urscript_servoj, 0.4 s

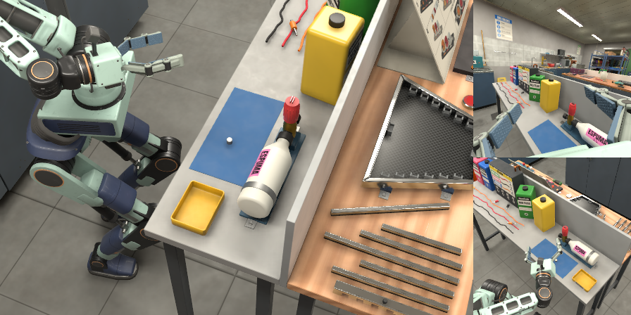R joints -6 -48 -65 132 48 65 57, 288 -157 317, 88 47 -7, 46 -82 35, 138. Torso joints 242. Base. Camera 515 -1156 1278, -5 59 -80, 100 8 -1
servoj([-0.1120, -0.8309, -1.1342, 2.3060, 0.8449, 1.1321, 1.0021])
rq_move(0)
set_torso([0.242])
set_base([0.000, 0.000, 0.0000])

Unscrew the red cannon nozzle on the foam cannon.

servoj([-0.1993, -0.9535, -1.0857, 2.2954, 0.6989, 0.9991, 1.1804])
rq_move(74)
set_torso([0.241])
